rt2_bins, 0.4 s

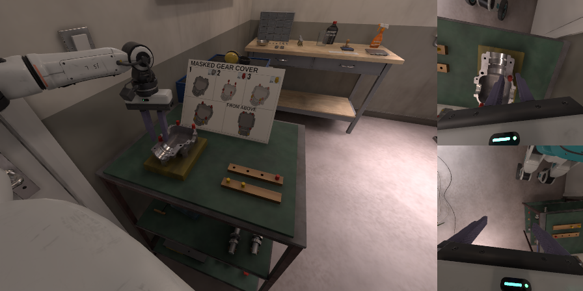R 401 -263 1172, 0 0 -100, 0 100 0, 128. L 426 490 980, 0 0 -100, -53 85 0, 32. Base. Head 34 41. Camera 140 47 1358, 63 43 -65, 56 -83 0

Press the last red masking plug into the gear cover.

0 128 128 128 128 128 128 0 134 112 155 128 128 128 190 128 128 128 128 128
